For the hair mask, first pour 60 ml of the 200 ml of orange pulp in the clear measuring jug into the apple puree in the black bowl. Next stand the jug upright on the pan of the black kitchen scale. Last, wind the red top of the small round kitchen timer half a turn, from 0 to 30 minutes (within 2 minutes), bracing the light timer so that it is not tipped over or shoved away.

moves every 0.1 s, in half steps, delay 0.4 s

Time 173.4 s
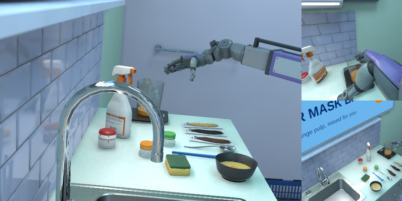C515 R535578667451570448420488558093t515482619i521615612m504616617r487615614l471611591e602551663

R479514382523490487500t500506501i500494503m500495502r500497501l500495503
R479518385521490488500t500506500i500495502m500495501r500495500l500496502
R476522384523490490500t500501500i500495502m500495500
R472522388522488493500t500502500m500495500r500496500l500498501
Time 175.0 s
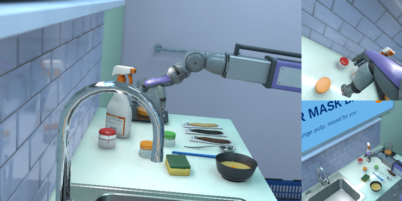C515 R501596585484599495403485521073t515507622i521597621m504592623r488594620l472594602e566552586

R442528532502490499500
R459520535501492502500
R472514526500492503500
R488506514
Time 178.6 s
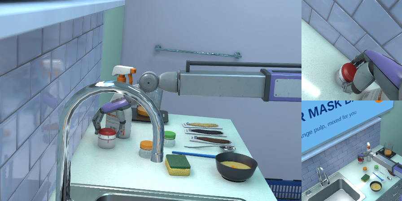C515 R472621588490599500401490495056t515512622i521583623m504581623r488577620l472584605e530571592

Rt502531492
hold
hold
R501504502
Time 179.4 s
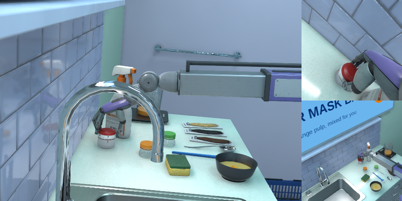C515 R472620588490600500401490495054t515512623i521583623m503581623r488575620l473577607e530571592

R501516502500514500500
R500516500500528500500
R500516500500542500500
R500518500500554500500
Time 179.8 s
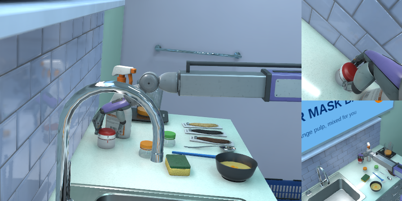C515 R472621588490599500401490495054t515514622i521584623m503582623r488575620l473577607e529572592

R500518500500562500500
R500518500500566500500
R499516498501568502500
R499516498501568502500
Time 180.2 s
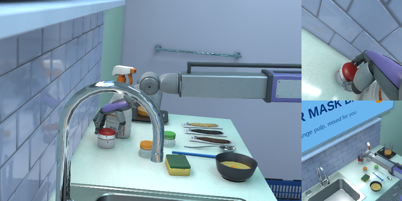C515 R472621588490600501401490512054t515514622i521584623m503582623r488575620l473577607e530572587

R499518498500566500500
R498516501502562499500
R498516501502552499500
R498516501502538499500
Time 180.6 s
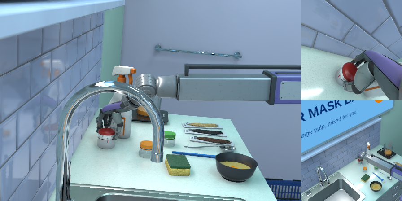C515 R472621587491599506419490557054t514514622i521584623m503582623r488575620l473577607e527572575

R498516501500526500500
hold
Rt503522496i500484500m501490499l500498501
Rt501508499i500495500m500497500l500500501
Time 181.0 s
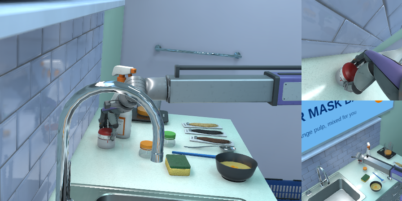C515 R472621587494599508446490584054t513514622i521584623m503582623r488575620l473577607e518572565

Rt500499500i500501500m500501500
Rr500501500l500503499
Rt500499500r500502500l500504499
Rt501500500i500499500m500501500r500502500
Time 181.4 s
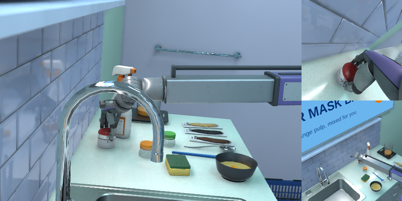C515 R472621587495599509453490588055t513514622i521585623m503583623r488575620l473576607e515572563

Rt501498500i500502500m500503500r500504500l500503499
Rt501493500i500504500m500506500r500508500l500505499
Rt502488499i500508499m501509500r500514500l500507498
Rt502490499i500508499r500514500l500510497
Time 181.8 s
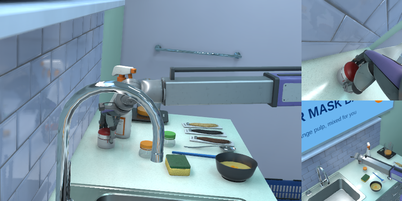C515 R472623587495599509453490588059t513511622i521587623m503584623r488576620l473580607e515573563

Rt501496499i500504499m501504499l500510497
Rt500501500i500499500
R503496500
R503488500
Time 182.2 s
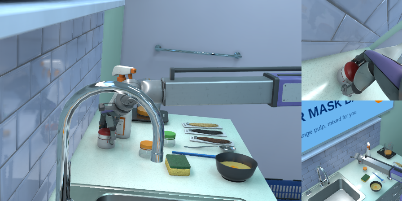C515 R472623587495599509453490588075t514502622i521593622m504592623r488587620l473586605e515574563

R503480500
R503480500
hold
hold
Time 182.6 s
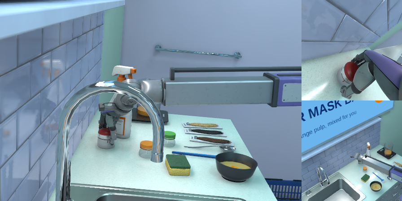C515 R472623587495599509453490588078t515501622i521594622m504594623r488594620l472594602e515574563

hold
hold
hold
R502498503
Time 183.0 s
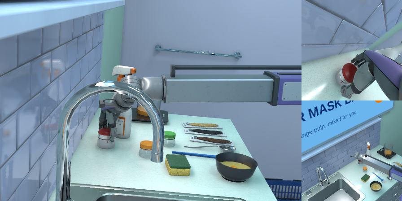C515 R472620587495599509453490588077t514502622i521594622m504594622r488594620l472594602e516571563

hold
hold
hold
R503498500500494500500
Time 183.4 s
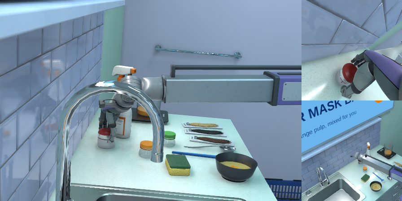C515 R472620587495599509453490588077t514502622i521594622m504594622r488594620l472594602e516571563

R504498502500486500500
R504498502500472500500
R504496502500458500500
R506496501500446500500
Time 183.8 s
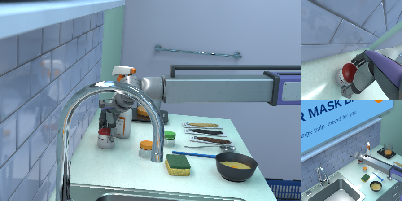C515 R472621587495599509453490588077t514502622i521594622m504594622r488594620l472594602e515571564

R504496502500438503500
R505498504500436503500
R504496502498434501500
R504496502500434500500
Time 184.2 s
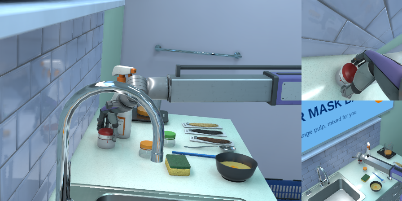C515 R472621587494600508435490575077t514502622i521594622m504594622r488594620l472594602e520571567

R502496503498434501500
R504496505498442501500
R502496503498448501500
R502496503498462501500
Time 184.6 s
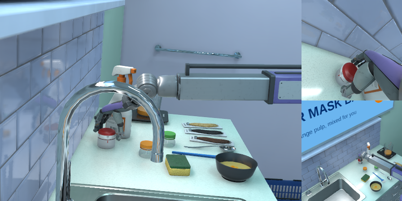C515 R472621587491600504409490540077t514502622i521594622m504594622r488594620l473594602e528571577

R502496503498476501500
R502496503498488501500
hold
hold
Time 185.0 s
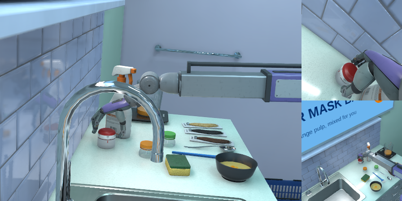C515 R472621587490599501401490502077t514502622i521594622m504594622r488594620l473594602e530571589

R503498500
hold
R500498500t501503500i500496501m500496500r500498500l500497501
R496498501t501504500i500494501m500498500r500496500
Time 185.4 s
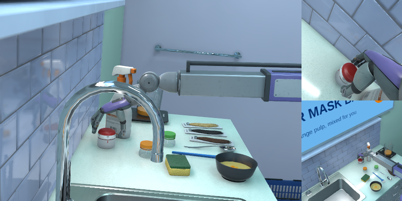C515 R472620588489599499401489494077t514502622i521594622m504594622r488594620l473594602e530571592

R496498501t501512500i500487501m500496500r500491500l500492503
Rt500501500i500493500r500499500l500501500
R501496502t499500500i500494500m500495500r500498500l499500500
Rt499495500i500499500m500495500r500497500l500499500
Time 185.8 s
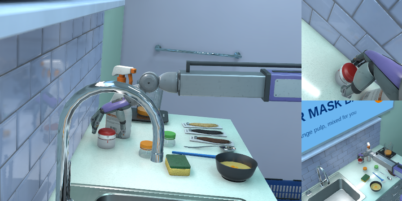C515 R472621588490599499401489495074t515503622i521592622m504592622r488593620l473592603e530571592

Rt500497500m500495500r500496500
Ri500501500m500495500r500496500l501500500
Rm500495500r500496500l500501500
Rm500495500r500496500
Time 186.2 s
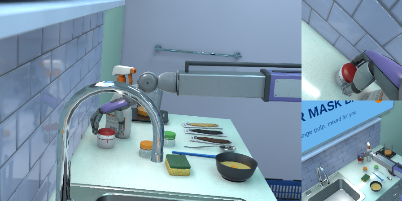C515 R471621588490599499401490495064t515506622i521583623m504588622r488589620l472590604e529571592

Rm500495500r500496500l500499501
Rm500496500r500495500l500497501
Rt500506500i500495500m500499500r500494500l500495502
Rt501519499i499488500m500497500l500493502
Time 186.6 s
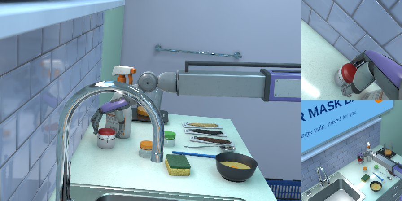C515 R471621588490599499401490495064t515504622i521583623m504583623r488584620l473589604e529571592

Rt502531496i499482499m500494499l500491502
Rt502531494i499482498m500491498
Rt502532492i500478497m500487497l500495501
Ri500477497m500486497r500496500l500495501
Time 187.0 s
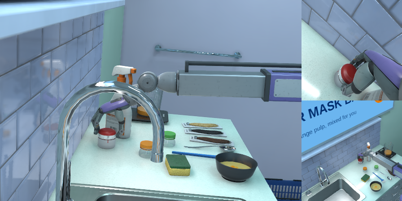C515 R471621588490599499401490495059t515506622i521581623m504579623r488577620l472585605e529571592

Rt501531492
hold
hold
R503504500
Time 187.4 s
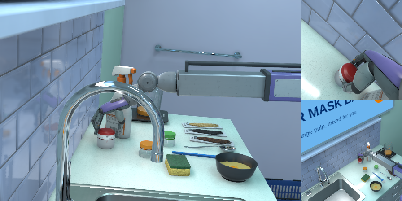C515 R471621588490599499401490495054t516511623i521581623m504579623r488575620l472577607e529571592

R503510500
R503514500
R503518500500502500500
R501518502500506500500
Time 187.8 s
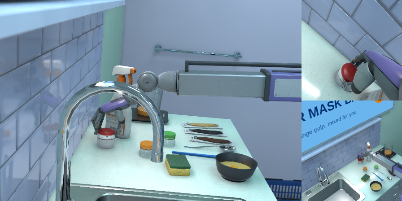C515 R471620588490599499401490495054t516511623i522581623m504579623r488572620l472574608e529571592

R501518502500514500500t502531491i499477497m501487497
R501518502500528500500
R502518499500542500500
R500518500500554500500
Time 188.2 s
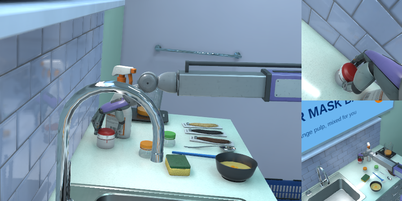C515 R471621588490599499401490496054t515512623i522582623m503580623r488572620l472574608e528572592

R500518500500562500500i498476497r500497499
R500516500500566500500
R497518500501568502500
R497518500503568500500
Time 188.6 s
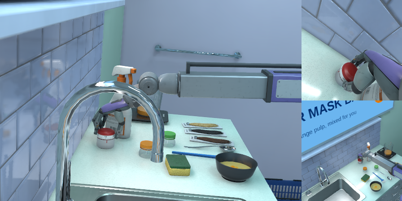C515 R471621588490600501401490512054t515513623i523583623m504581623r488572620l472574608e529572587

R498516501502568499500
R498516501500562500500
R498516501500554500500
R498516501502538499500
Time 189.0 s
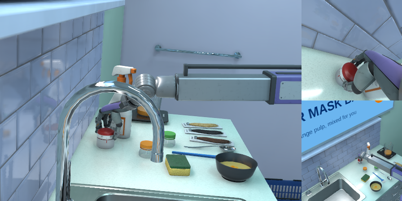C515 R471621587491599505419490557054t514513623i522583623m504581623r487571619l472574608e526572576

R497518502502524499500
R500516503502512499500
R500516503500506500500t503523496i499482499m500489499
Rt501508499i499494500m500496500r500499500
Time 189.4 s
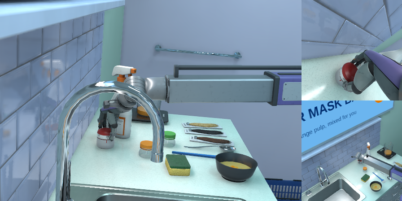C515 R471621587494600508447490584054t514513623i522583623m504581623r487571619l472574608e518572566

Rt500499500i500501500m500501500r500501500
Rl500501500
Rm500501500r500501500l500502500
Rt500500499i500501500m500501500r500501500
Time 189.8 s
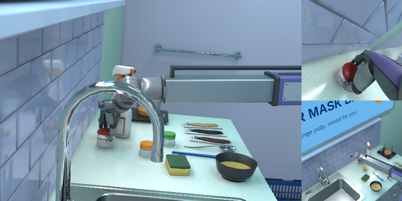C515 R471621587495599509453490588055t514513623i522583623m503582623r487571619l472574608e515572563

Rt500498500i500502500m500503500r500504500l500504499
Rt501493499i500505500m500506500r500509500l500508498
Rt501490499i499508499m500509500r500514500l500513497
Ri499508499m501509500r500517500l501511497
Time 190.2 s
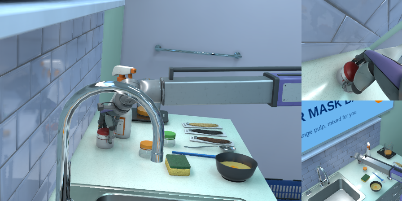C515 R471623587495599509453490588059t514510623i522586623m503583623r487572619l472575608e514573564

Rt501497500i499504499m501505500l500508497
Ri499500500r500508500l500506498
R503496500
R503488500l500503499
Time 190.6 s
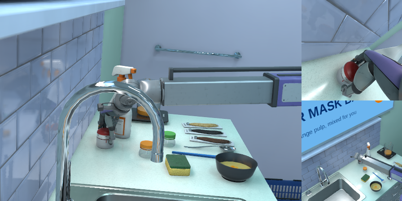C515 R471623587495599509453490588071t514504622i522591622m503589623r487581620l472583606e515574564

R503478500i500499500
hold
hold
hold
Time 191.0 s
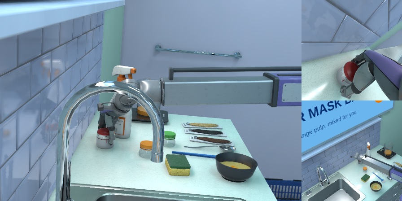C515 R471623587495599509453490588078t515501622i521594622m504594623r487594620l472592603e515574564

hold
hold
R503496500500494500500
R503496500500486500500
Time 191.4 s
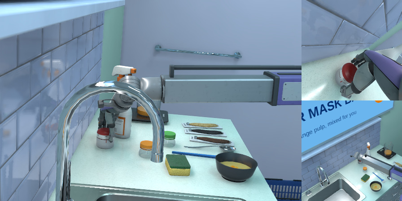C515 R471621587495599509453490588077t515501622i521593622m504594623r487594620l472594602e515571564

R504496502500472500500
R504498502500458500500
R504498502501446502500
R504496502500438503500
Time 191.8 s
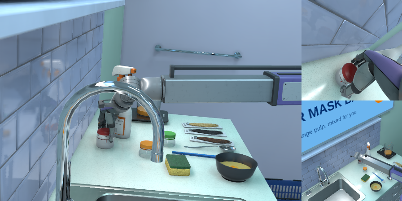C515 R471621587495599509451490587077t515501622i521593622m504594623r487594620l472594602e515571564

R505496504498434501500
R505496504498434501500
R504496505498434501500
R502496503498436501500
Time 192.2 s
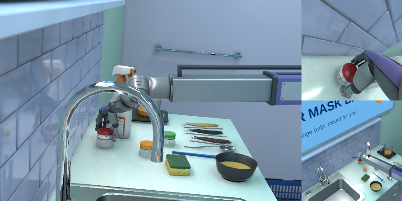C515 R471621587493599508427490568077t515501622i521593622m504594623r487594620l472594602e521571569

R502496503498442501500
R502496503500448503500
R502496503498462501500
R502496503498476501500
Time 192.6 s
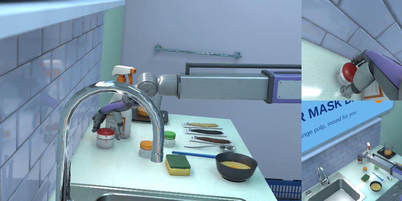C515 R471621587491600504407490534077t515501622i521593622m504594623r487594620l472594602e528571580

hold
R503498500500496500500
hold
hold
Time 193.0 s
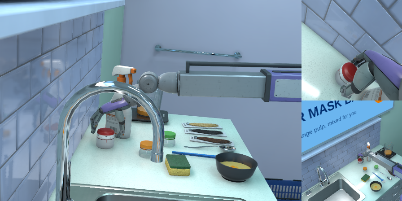C515 R471621588489599500401489500077t515501622i521593622m504594623r487594620l472594602e529571591

hold
R500496500t500503500i500496501m500498500r500497500l500497501
R497498500t500505500i500495501m500496500r500496500l500496502
R497498500i500492501r500496500l500497501
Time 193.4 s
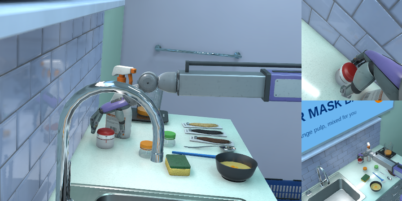C515 R471621588490599500401490495077t515501622i521593622m504594623r487594620l472594602e529571592

Rt500504500i500493501m500496500r500496500
Ri500494500m500496499r500496500l500497501
Rt499503500i500496500m500496500r500496500l500496501
Ri500498500m500495500r500496500l500496501
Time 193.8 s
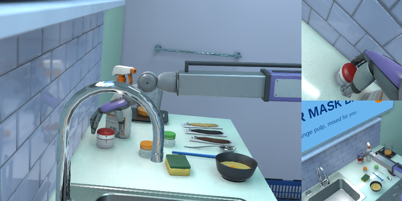C515 R470621588490599500401490495071t515504622i521589623m504591623r487591620l472591604e529571592

Rt500503500i500504500m500495500r500496500
Rt500498500m500495500r500495500l500501500
Rm500495500r500495500
Ri500502500m500495500r500495500l500501500
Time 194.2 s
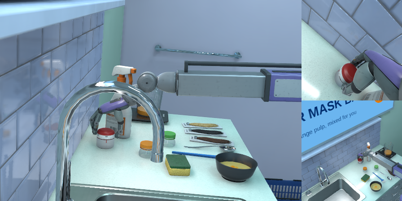C515 R470621587490599500401490495062t515508622i521583623m504587623r487587620l472587605e528571592

Rt500508499i500498500m500499499r500498500l500496501
Rt501521498i500491501m500497499l500494502
Rt502532494i500484500m500493498
Rt502530494i500484500m500488498
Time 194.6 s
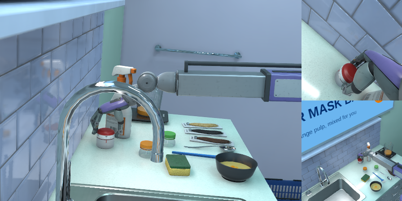C515 R470621587490599500401490495062t515507622i521587623m504582623r487582620l472587605e528571592

Rt501529493i499483499m500486497r500499500l500498500
Ri499483499m500485497r500498500
hold
hold
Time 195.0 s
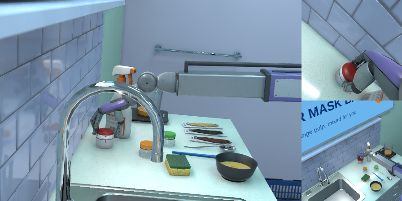C515 R470621587490599500401490495056t516512622i521585623m504582623r487580620l472582606e528572592

hold
R503504500
R503510500
R503514500
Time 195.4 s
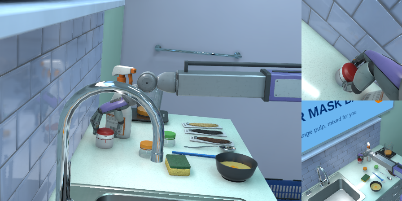C515 R470621587490599500401490495055t515513622i520583623m504581623r487578620l472580606e528571592

R501516502
R501516502500506500500
R501516502500514500500
R500516500500528500500
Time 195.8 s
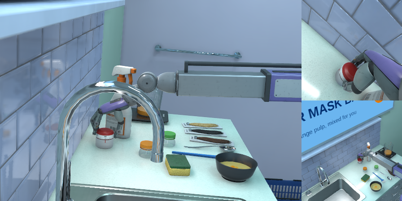C515 R470621587490599500401490495054t515513622i520584623m504582623r487578620l472580606e528572592

R502516499500540500500t502530492m501488498
R502516499500552500500
R500516500500560500500
R500516500500564500500
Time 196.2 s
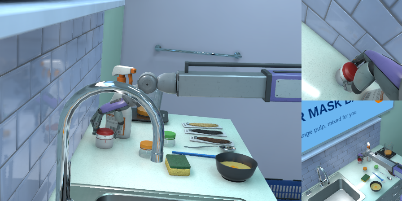C515 R470621587490599500401490499054t515514622i521585623m504582623r487578620l472580606e528572591

R497516500500566500500
R497516500500566500500
R497516500502566499500
R498516501502560499500
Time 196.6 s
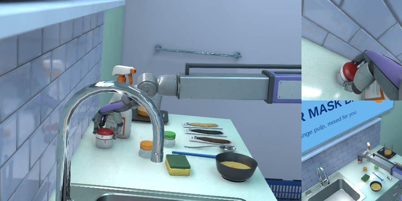C515 R471621587490599503405490530055t514515622i521585623m504584623r487578620l472580606e528572582

R497514502502552499500
R497514502500538500500
R498516501500524500500
R500516503
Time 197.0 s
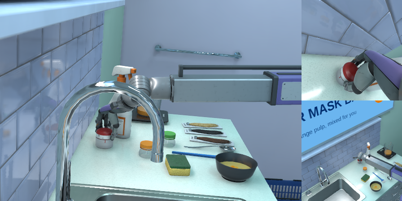C515 R470621587493599507431490572055t513515622i521586623m504584623r487578620l472580606e522572570

R500514503502504499500t504522496i500487500m500490499l501498501
Rt501508499i500496500m500497500l500500501
Rt500499500i500501500m500501500
Rr500501500l500502499
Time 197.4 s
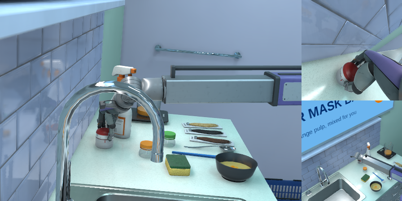C515 R470621587494599508449490585055t513515622i521585623m504584623r487578620l472580606e515572564

Rt500499500r500502500l500503499
R502502503i500499500m500501500
Rt500498500i500501500m500503500r500504500l500503499
Rt501492499i500505499m500506500r500509500l500505499
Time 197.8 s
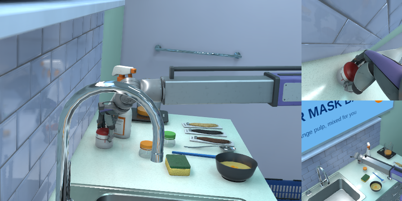C515 R470622587495599509450490586057t512514622i521587623m504585623r487578620l472580607e515573563

Rt503487499i500509498m500509500r500514500l500507498
Rt503490500m500506500l500507498
Rt502496501i500502500m500502500l500508497
Ri500498501
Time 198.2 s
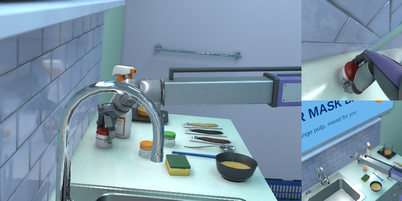C515 R470623587495599509450490586062t512511622i521590623m504587623r487581620l472583606e515574563

Rt500501500i500496501l500503499
hold
R503496500
R503486500
